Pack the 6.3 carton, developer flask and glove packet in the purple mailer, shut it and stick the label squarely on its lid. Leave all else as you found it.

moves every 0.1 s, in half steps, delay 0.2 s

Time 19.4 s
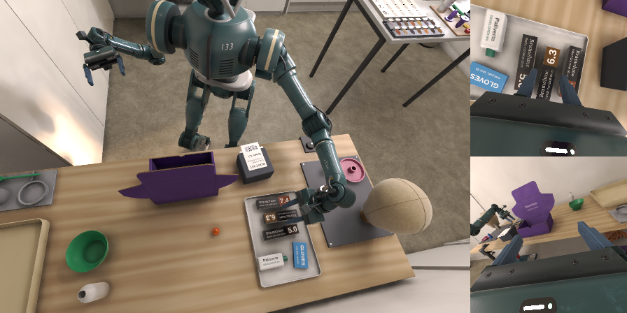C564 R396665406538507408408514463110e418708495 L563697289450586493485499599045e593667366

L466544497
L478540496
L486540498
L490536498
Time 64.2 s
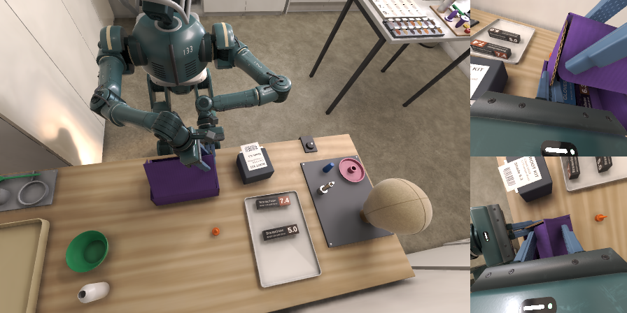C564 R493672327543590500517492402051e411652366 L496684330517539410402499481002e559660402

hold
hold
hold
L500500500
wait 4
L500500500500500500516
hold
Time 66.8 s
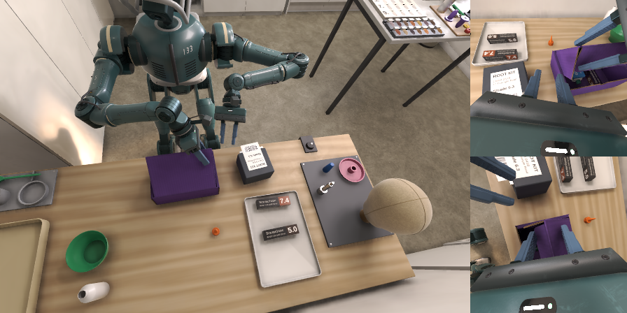C564 R492680335548581467515455412050e395661363 L512676349488552415404514522030e581656437

R500536514470498494500 L554500521494536482500
R500532510474498496500 L548502521490534482500
R500522506492500498500 L542506521488532482500
R500508504526500504500 L536508521486532480500
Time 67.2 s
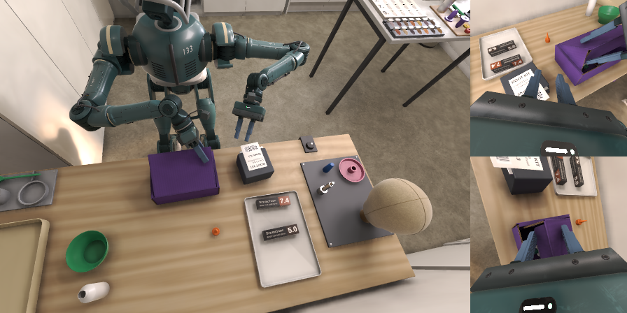C564 R491686338552570450513436425050e389666363 L524676353473550418415527545030e585659457

R500498504552500509500 L534508521482530478500
R500492502562500511500 L528510520480528478500
R498492506558500511540 L524512520480526478500
R498494510548500507540 L522514520480524476500
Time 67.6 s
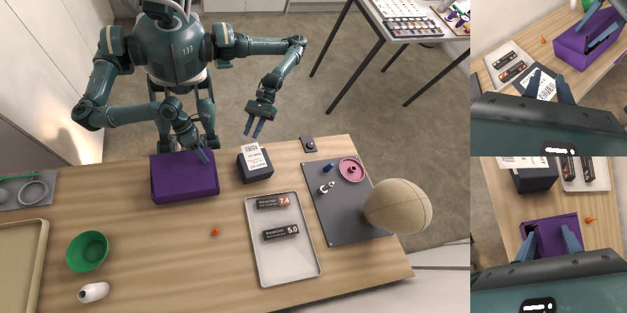C564 R491686339548583472516460410050e394663363 L531677358461545419431544557030e585661470

R498498512532500506539 L520518522478522476500
R496502516516500504500 L516518522476522476500
R496506518506500502500 L516522522476520474500
R496512520 L516524520476518472500
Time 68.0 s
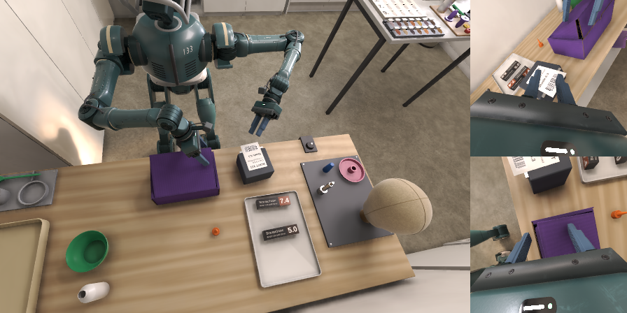C564 R491685341544590493517484403078e398662363 L535680362456539419447561559030e584662476

R496522520 L516528520476518472500e490516530
R496532518500500500500e494514502 L518534520476516472500e490522528
R498538512498500500500 L520538520476514472500
R498538508496500498500 L520540520478514470500
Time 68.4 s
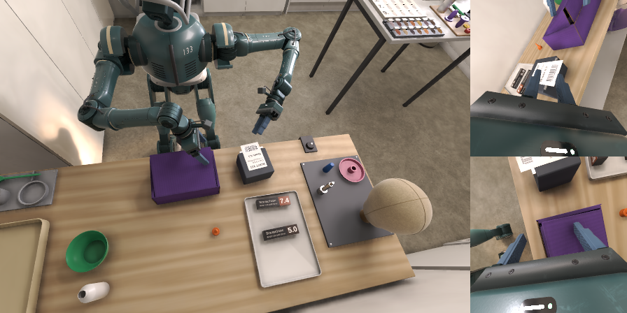C564 R490688345544590494517485403095e397664363 L538686366451533419468579552030e582664483

R500536506 L518538516482512476500
R500526502 L510520508490506486500
R500518502
hold
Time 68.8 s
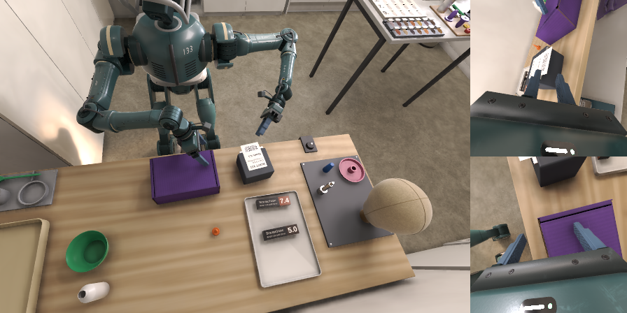C564 R490695346545589492517483403095e394668363 L543693370450529418487591540030e579670489

R500508500500500502500
hold
hold
R498476500 L484502484500504500500
